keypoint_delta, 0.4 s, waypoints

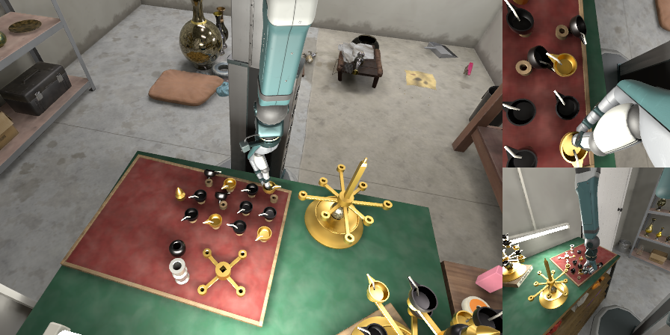R 62 638 475, 30 80 -52, -39 60 70, 0, tips 15 40 125, 16 56 126, 6 44 69. Base. Camera 700, 3 77 64, 100 -3 0

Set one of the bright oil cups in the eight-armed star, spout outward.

R500468500501500502501500502t500504499i501495499m500500500 B500500500
